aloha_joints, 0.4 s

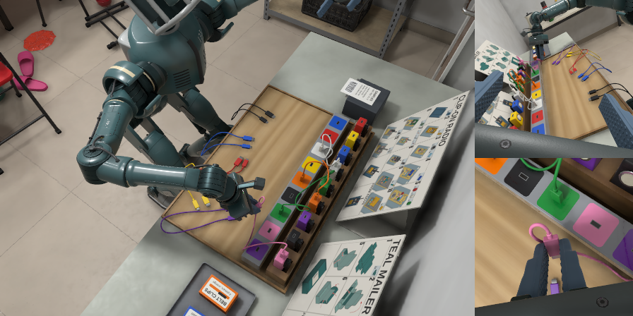R joints 120 61 -112 84 -63 68 -28, 557 -325 94, 36 37 -86, 73 -69 1, 15. L joints 110 58 -86 61 -11 96 -105, 477 287 305, -7 -98 -19, -77 18 -61, 110. Torso joints 205. Base. Camera 774 -768 1081, -29 47 -84, 85 53 0
[1.925, 1.020, -1.496, 1.061, -0.187, 1.679, -1.836, 1.00, 2.096, 1.064, -1.958, 1.470, -1.100, 1.187, -0.481, 0.13, 0.205, 0.000, 0.000, 0.000]

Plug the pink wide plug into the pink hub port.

[1.924, 1.019, -1.496, 1.060, -0.187, 1.679, -1.836, 1.00, 2.107, 1.274, -2.021, 1.785, -1.537, 0.738, 0.148, 0.00, 0.205, 0.000, 0.000, 0.000]
